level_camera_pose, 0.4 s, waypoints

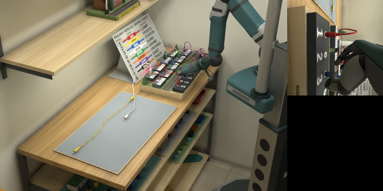R 231 1193 2175, -11 74 66, -99 -7 -9, 9, tips 17 30 106, 18 64 107, 6 43 74. Base. Camera 2102, 0 52 85, 100 0 0
R558798794489574566401493491009t500500500i500500500m500500500 B500500500

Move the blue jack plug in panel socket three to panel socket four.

R558801799491574567400493495010t500501500m499500500
